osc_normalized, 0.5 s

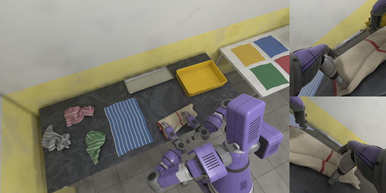R 410 30 43, 50 4 -87, 86 8 50, 96, tips 15 -10 124, 21 102 126, 4 104 125, -13 105 122. L 394 209 44, 50 4 -86, -86 -8 -50, 96, tips 15 11 123, 21 -102 126, 4 -104 126, -12 -104 122. Base. Camera 98 532 1308, 45 -19 -87, -38 -92 0

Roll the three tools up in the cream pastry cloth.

[-0.017, -0.003, -0.001, 0.000, 0.000, 0.000, -1.00, 0.000, 0.000, 0.000, 0.000, 0.000, 0.000, 0.000, 0.000, 0.000, 0.000, 0.000, 0.000, -0.009, -0.001, -0.002, 0.000, 0.000, 0.000, -1.00, 0.006, -0.002, -0.001, 0.000, 0.000, 0.000, 0.000, 0.000, 0.000, 0.000, 0.000, 0.000, 0.000, 0.000, 0.000]
